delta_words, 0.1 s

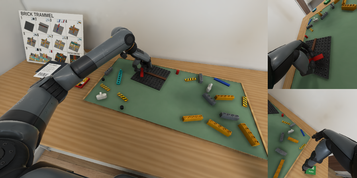R 495 245 243, 0 100 0, 24 0 97, 96, tips 17 -13 122, 29 106 123, 6 107 125, -18 107 121. L 47 410 515, 0 100 1, -99 0 -13, 3, tips 17 -31 108, 25 -57 109, 6 -44 71, -13 -41 63. Base. Camera 456, 0 73 68, 100 0 0

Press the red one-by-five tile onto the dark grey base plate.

R right 0t500500500 L right 18 down 5 near 17 cw 15 close 3t500498499i500502499m500500500r500500500 B500500500
